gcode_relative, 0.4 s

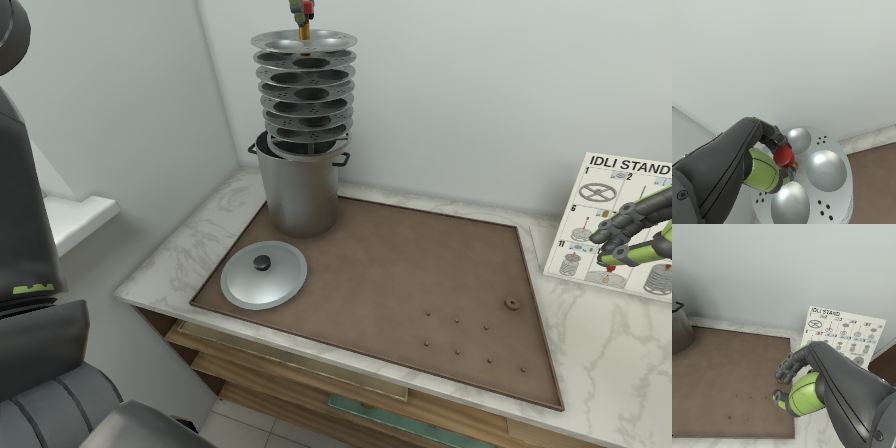R 422 -165 1203, 6 41 -91, 98 -18 -1, 14, tips 15 32 124, 24 61 125, 6 62 126, -10 40 66, -21 39 60. L 598 309 1377, 15 -16 -97, -94 -33 -9, 16, tips 15 -32 124, 23 -67 125, 5 -59 125, -10 -42 56, -22 -42 51. Base. Camera 102 34 1440, 67 29 -68, 40 -92 0

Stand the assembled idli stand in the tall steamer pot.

T1 G91 G1 X0.3 Y0.4 Z0.0 A0.0 B0.0 C0.0 S14.1
T2 G91 G1 X35.2 Y52.6 Z-9.0 A-0.2 B0.0 C9.3 S1.0
